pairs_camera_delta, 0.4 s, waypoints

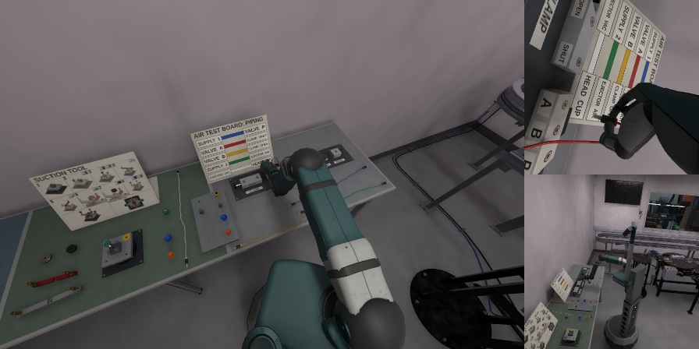R 54 -63 1064, 36 -39 84, -87 -46 16, 1, tips 18 35 106, 19 57 107, 6 45 63. Base. Head 18 55. Camera 1817, 0 -58 -82

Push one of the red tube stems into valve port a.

position x=-3 y=+19 z=+32 rotation rx=+1.1 ry=-0.4 rz=+0.2 grip=-1 thumb thumb_x=+0 thumb_y=+9 thumb_z=-6 index index_x=+1 index_y=-9 index_z=-5 middle middle_x=+0 middle_y=+0 middle_z=+0
